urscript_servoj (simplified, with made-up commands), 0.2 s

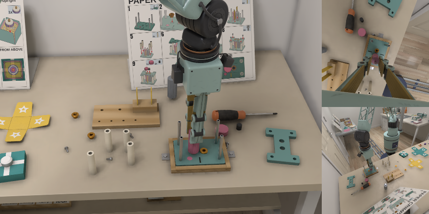R joints 52 40 97 0 44 30, 522 -635 96, 0 0 -100, -99 -13 0, 27. Torso joints 46. Base. Camera -322 -510 869, 77 -3 -63, -5 -100 0
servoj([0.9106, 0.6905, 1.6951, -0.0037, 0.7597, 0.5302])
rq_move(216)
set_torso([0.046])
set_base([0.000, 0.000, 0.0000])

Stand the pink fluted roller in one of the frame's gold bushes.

servoj([0.9107, 0.6914, 1.6955, -0.0034, 0.7584, 0.5300])
rq_move(198)
set_base([0.000, 0.000, 0.0001])
